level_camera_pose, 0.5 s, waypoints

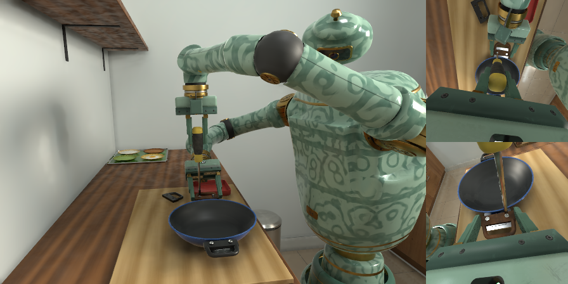R -23 314 786, 13 57 -81, -99 1 -16, 71. L -45 143 772, 2 100 2, 100 -2 5, 29. Base. Camera 384, 0 19 98, 100 1 0
R494578447513557419401501484071 L489536443502600502600498505029 B500500500

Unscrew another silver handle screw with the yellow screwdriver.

R494578447513557419401501484061 L488536444501600502546501411000
